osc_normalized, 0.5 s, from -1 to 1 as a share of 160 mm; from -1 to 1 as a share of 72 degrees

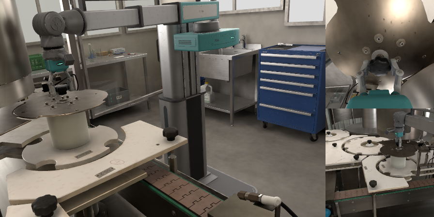R 290 -928 176, 0 0 -100, 10 -99 0, 44. Camera 1140 -1210 371, -75 59 -32, 64 77 -8

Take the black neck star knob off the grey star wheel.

[0.147, 0.044, 0.000, 0.002, -0.003, -0.666, 0.02]
